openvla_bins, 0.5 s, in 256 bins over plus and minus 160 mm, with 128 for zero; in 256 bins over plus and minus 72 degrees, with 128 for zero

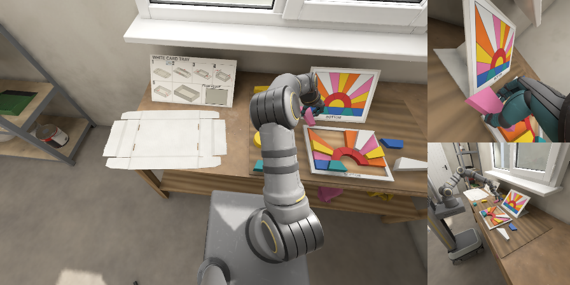R 414 -125 773, 0 51 86, 99 -9 5, 32, tips 13 16 105, 17 61 106, 4 60 105. Base. Camera 691, 0 -51 -86

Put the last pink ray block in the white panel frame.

201 176 120 128 124 123 55 128 128 128 128 128 128 128 128 128 128 128 128
